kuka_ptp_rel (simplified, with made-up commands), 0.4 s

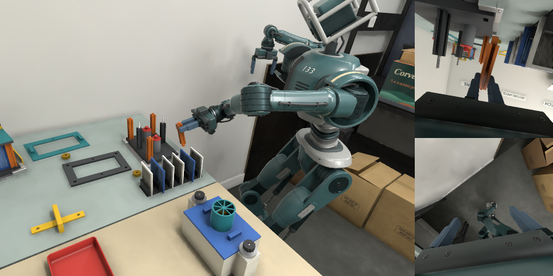R joints 89 143 -67 137 -73 104 -104, 101 -469 216, 0 0 -100, -98 -18 0, 110. L joints 92 9 -119 100 -159 104 125, 557 76 139, 89 38 -23, -39 92 0, 17. Torso joints 378. Base. Camera 610 972 613, -15 -86 -49, -99 11 11

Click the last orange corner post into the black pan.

R: PTP_REL {A1 0.25, A2 0.31, A3 -1.22, A4 0.45, A5 -0.88, A6 -0.69, A7 -0.12}
L: PTP_REL {A1 -4.00, A2 -12.28, A3 -10.09, A4 -15.79, A5 0.80, A6 4.24, A7 7.76}
L: GRIP(0.0)
SET_torso({t1 5.3})
